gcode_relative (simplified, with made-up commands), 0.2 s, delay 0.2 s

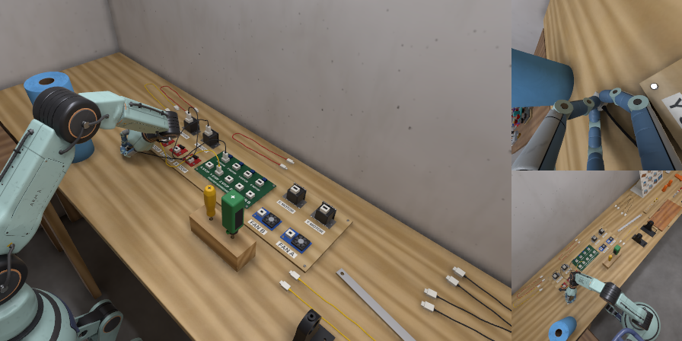R 456 304 886, -27 75 -60, 22 -56 -80, 5, tips 0 -3 144, 15 4 145, -14 4 145. Base. Camera 61 -661 1679, 55 48 -69, 68 -73 4

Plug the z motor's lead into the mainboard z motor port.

G91 G1 X4.0 Y-5.1 Z21.0 A-0.6 B-2.8 C0.5 S0.0
